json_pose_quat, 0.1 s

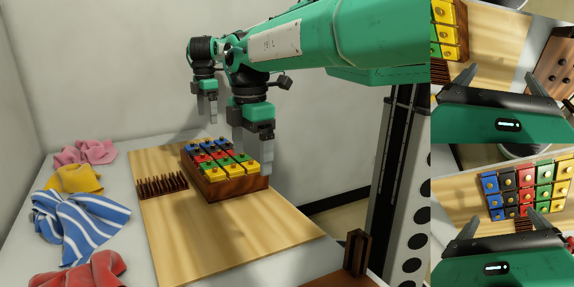R 501 -138 949, 0 0 -100, -29 96 0, 110. L 428 227 950, -1 0 -100, -29 96 0, 110. Base. Camera 527 753 1187, -5 -93 -35, -100 7 -6
{"right": {"position": [0.501, -0.138, 0.949], "rotation": [0.001, 0.146, -0.989, 0.001], "gripper": 0.110}, "left": {"position": [0.428, 0.227, 0.950], "rotation": [0.004, 0.148, -0.989, 0.001], "gripper": 0.110}, "base": [0.000, 0.000, 0.000]}

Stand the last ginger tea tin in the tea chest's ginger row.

{"done": true}
